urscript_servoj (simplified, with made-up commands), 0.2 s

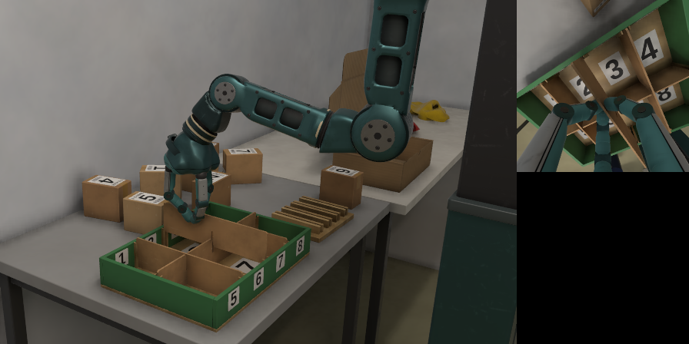R joints -13 -6 111 12 -68 160, 392 90 902, -1 -2 -100, -86 -52 2, 0, tips 0 -6 150, 9 5 151, -6 3 150. Torso joints 811. Base. Camera -235 879 1333, 50 -80 -32, -84 -54 4
servoj([-0.2207, -0.1056, 1.9300, 0.2096, -1.1783, 2.8011])
rq_move(255)
set_thumb([0.000, -0.006, 0.150])
set_index([0.009, 0.005, 0.151])
set_middle([-0.006, 0.003, 0.150])
set_torso([0.811])
set_base([0.000, 0.000, 0.0000])

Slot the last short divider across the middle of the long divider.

servoj([-0.2311, -0.1103, 1.8779, 0.1975, -1.1198, 2.7960])
rq_move(207)
set_thumb([0.000, 0.016, 0.135])
set_index([-0.022, -0.013, 0.125])
set_middle([0.022, -0.013, 0.126])
